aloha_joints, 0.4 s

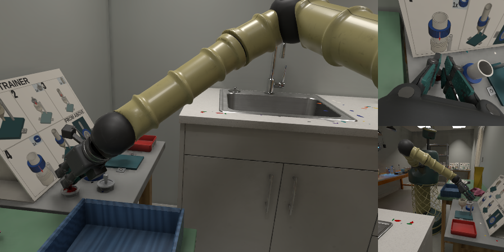R joints 110 39 49 113 -146 -49 -81, 841 -140 53, 75 8 -66, 11 -99 0, 11. Torso joints 580. Camera 215 171 404, 59 -74 -31, -77 -63 4
[1.922, 0.677, 0.861, 1.972, -2.543, -0.857, -1.411, 0.10, 0.580]

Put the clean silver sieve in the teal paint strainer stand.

[1.921, 0.677, 0.861, 1.973, -2.544, -0.857, -1.410, 0.30, 0.580]
